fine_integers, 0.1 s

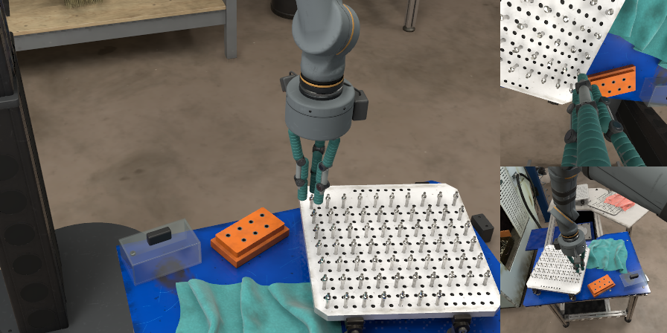R 392 -435 125, 0 1 -100, -59 -81 0, 15. Base. Camera 33 -1279 900, 23 75 -62, 96 -28 1
39245,-43515,12526,-29825,9699,78,1537,0,0,0

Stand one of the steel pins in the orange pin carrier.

39837,-43740,10026,-29835,9670,84,1535,-19,2,-1
